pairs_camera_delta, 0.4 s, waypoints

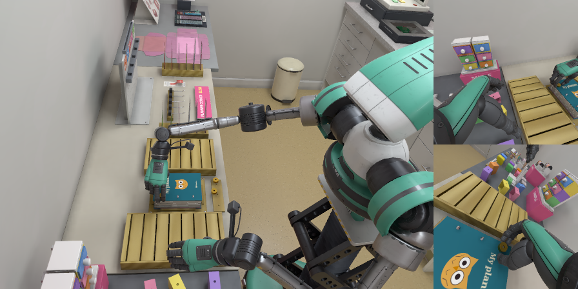R -198 179 1242, -8 75 66, -6 65 -75, 28, tips 15 25 125, 24 68 126, 7 68 126, -10 40 66, -21 39 59. L -65 279 940, -17 26 95, 98 -4 18, 96, tips 15 12 123, 21 -106 124, 4 -106 125, -13 -107 122, -28 -104 102. Base. Camera 1001, 9 -75 -65

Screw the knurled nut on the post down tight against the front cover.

R: position x=-1 y=-1 z=+1 rotation rx=-0.1 ry=+1.6 rz=+1.4 grip=-11 thumb thumb_x=+0 thumb_y=+6 thumb_z=+0 index index_x=+0 index_y=-6 index_z=+0 middle middle_x=+0 middle_y=-6 middle_z=+0 ring ring_x=+0 ring_y=+0 ring_z=+0 little little_x=+0 little_y=+0 little_z=-1 | L: position x=+0 y=-1 z=+0 | base forward=+0 left=+0 turn_left=+0.0
